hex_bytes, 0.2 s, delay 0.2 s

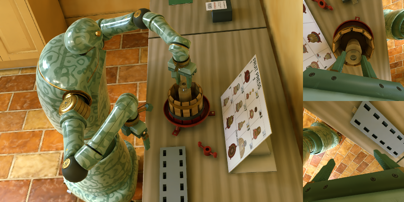R -236 1293 967, 0 100 0, 73 0 -68, 110. L -32 1269 1226, 0 100 0, -83 0 56, 42. Base. Camera 1489, -10 74 67, 99 13 0

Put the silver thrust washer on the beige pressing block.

8008008008008008000067FC803887800800800B52800800800
